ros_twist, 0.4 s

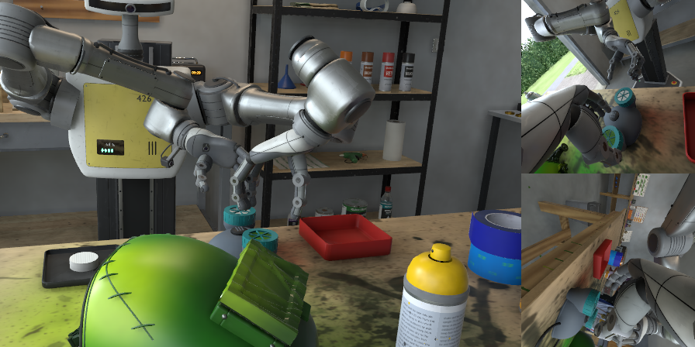R 505 226 101, 90 9 -42, -11 99 -1, 73, tips 11 6 134, 25 95 136, 6 96 135, -11 96 131. L 657 293 120, -1 -1 -100, 56 83 -1, 72, tips 11 -7 134, 25 -95 136, 6 -95 135, -11 -95 131. Camera 1531 144 433, -95 14 -28, 13 99 5

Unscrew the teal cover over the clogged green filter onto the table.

right_twist: {linear: {x: -0.008, y: 0.022, z: -0.027}, angular: {x: 0.00, y: -0.01, z: 0.14}}
right_gripper: {position: 0.073}
right_thumb: {thumb_x: 0.000, thumb_y: 0.000, thumb_z: 0.000}
right_index: {index_x: 0.000, index_y: 0.000, index_z: 0.000}
right_middle: {middle_x: 0.000, middle_y: 0.000, middle_z: 0.000}
right_ring: {ring_x: 0.000, ring_y: 0.000, ring_z: 0.000}
left_twist: {linear: {x: 0.046, y: -0.044, z: 0.001}, angular: {x: -0.01, y: 0.00, z: -0.61}}
left_gripper: {position: 0.072}
left_thumb: {thumb_x: 0.000, thumb_y: 0.000, thumb_z: 0.000}
left_index: {index_x: 0.000, index_y: 0.000, index_z: 0.000}
left_middle: {middle_x: 0.000, middle_y: 0.000, middle_z: 0.000}
left_ring: {ring_x: 0.000, ring_y: 0.000, ring_z: 0.000}
